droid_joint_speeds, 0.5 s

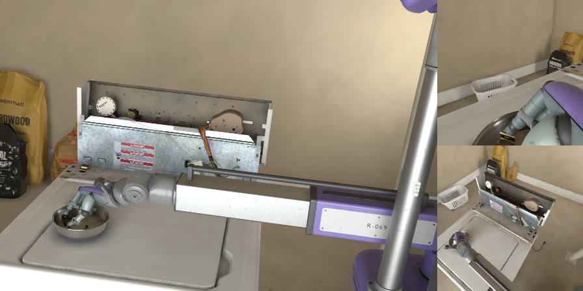R joints -86 89 303 -19 -32 74, 114 976 956, -32 60 -74, 80 59 12, 15, tips 15 18 122, 16 64 123, 7 33 70, -8 28 65, -17 31 56. Torso joints 599. Camera -1043 518 1636, 94 6 -35, 10 -99 9

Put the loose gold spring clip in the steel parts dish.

[0.00, -0.02, 0.000, -0.01, 0.02, 0.01, 1.00, -0.001, -0.014, 0.004, -0.003, 0.009, 0.002, 0.000, 0.000, 0.000, 0.000, 0.000, 0.000, 0.000, 0.000, 0.000, 0.000]
